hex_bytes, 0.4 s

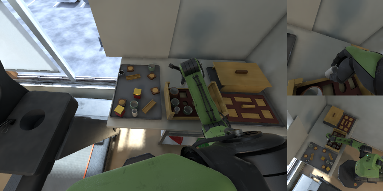R 246 552 465, 1 100 0, 59 -1 80, 22, tips 15 27 124, 24 63 125, 6 65 126, -10 42 56. Base. Camera 650, 0 84 54, 100 0 0

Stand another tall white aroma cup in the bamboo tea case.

53648D87C7F18068EFEDF8008008008008008008017E97EF80080C7F4800800800
